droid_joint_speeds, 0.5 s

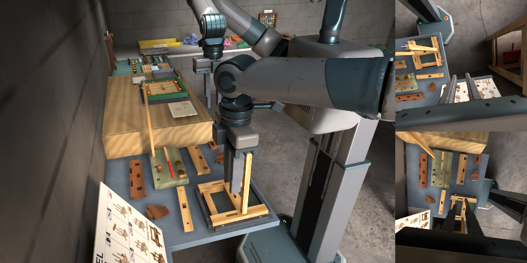R joints 129 23 -108 121 -59 72 -3, 441 -50 373, 0 1 -100, -100 0 0, 27. L joints 131 56 -122 116 -69 83 -128, 516 331 341, 0 0 -100, 1 100 0, 27. Torso joints 794. Base. Camera 704 771 759, -21 -84 -50, -97 26 -3

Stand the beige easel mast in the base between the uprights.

[0.01, 0.26, -0.06, -0.40, 0.01, 0.33, -0.57, 0.71, 0.00, 0.00, 0.00, 0.00, 0.00, 0.00, 0.00, 0.79, 0.000, 0.000, 0.000, 0.000]
